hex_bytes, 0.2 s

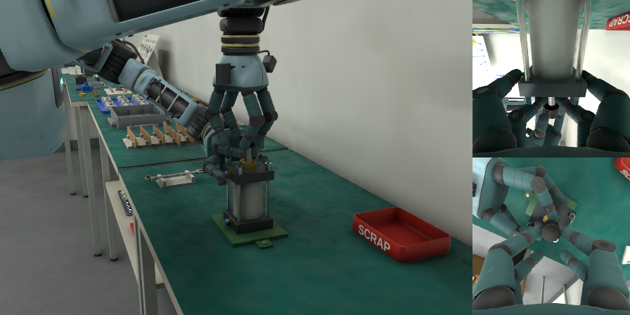R 6 188 728, 0 100 0, 79 0 -61, 24, tips 19 -21 131, 19 20 131, -19 21 131, -19 -20 131. L 15 237 749, 36 7 -93, 93 0 36, 70, tips 18 40 131, 19 -46 132, -19 -10 131, -19 11 131. Base. Camera 359, 0 29 96, 100 1 0

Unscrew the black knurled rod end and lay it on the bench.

8007F98017FE7FE845CEC8007E08028007FC8008007EE80080080F800800800800800800800816800800800800800800800800800800800800800800800
